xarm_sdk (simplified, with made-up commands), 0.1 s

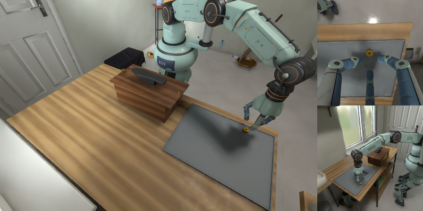R 344 597 80, 0 0 -100, 51 86 0, 40, tips 0 -28 146, 24 14 146, -24 14 146. Base. Camera 864 450 561, -59 -36 -72, -54 84 1
arm.set_servo_cartesian([343.8, 597.0, 79.9, 179.9, 0.1, 149.2])
arm.set_gripper_position(238)
arm.move_thumb(0.0, -28.0, 146.2)
arm.move_index(24.2, 14.1, 146.4)
arm.move_middle(-24.0, 13.6, 146.2)
base.move(0.0, 0.0, 0.0)

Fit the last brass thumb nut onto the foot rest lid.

arm.set_servo_cartesian([343.3, 596.6, 75.4, 179.9, 0.1, 149.5])
arm.set_gripper_position(236)
arm.move_thumb(0.0, -27.3, 146.2)
arm.move_index(23.2, 13.5, 146.5)
arm.move_middle(-23.1, 13.1, 146.1)
base.move(0.0, -0.1, 0.0)
